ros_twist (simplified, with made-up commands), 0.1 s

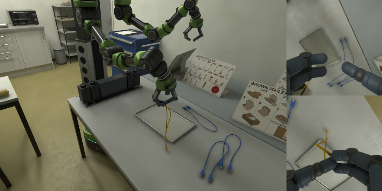R 737 -513 1038, -1 0 -100, -88 -48 1, 0, tips 0 -5 127, 12 4 130, -12 4 130. L 718 70 1217, -9 -13 -99, 86 50 -14, 22, tips 0 20 129, 12 -19 131, -12 -18 131. Base. Camera 918 -1148 1479, -35 78 -51, 90 43 3

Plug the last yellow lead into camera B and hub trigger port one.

right_twist: {linear: {x: -0.001, y: -0.001, z: 0.086}, angular: {x: 0.00, y: 0.00, z: 0.00}}
right_gripper: {position: 0.000}
right_thumb: {thumb_x: 0.000, thumb_y: 0.000, thumb_z: 0.000}
right_index: {index_x: 0.000, index_y: 0.000, index_z: 0.000}
right_middle: {middle_x: 0.000, middle_y: 0.000, middle_z: 0.000}
left_twist: {linear: {x: -0.003, y: -0.002, z: 0.088}, angular: {x: 0.00, y: 0.00, z: 0.00}}
left_gripper: {position: 0.022}
left_thumb: {thumb_x: 0.000, thumb_y: 0.000, thumb_z: 0.000}
left_index: {index_x: 0.000, index_y: 0.000, index_z: 0.000}
left_middle: {middle_x: 0.000, middle_y: 0.000, middle_z: 0.000}
cmd_vel: {linear: {x: 0.000, y: 0.000}, angular: {z: 0.00}}
